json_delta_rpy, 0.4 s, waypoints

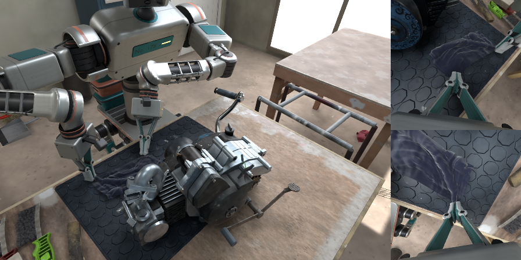R 497 -485 24, -1 0 -100, 57 -82 0, 1. L 520 -295 23, 38 -46 -80, -78 -63 0, 0. Camera 1092 -624 654, -54 55 -64, 69 72 3

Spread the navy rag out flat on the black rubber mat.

{"right": {"position": {"x": 0.2, "y": -0.5, "z": -0.1}, "grip": 0.00}, "left": {"position": {"x": 4.6, "y": -2.1, "z": 4.1}, "grip": 0.11}}
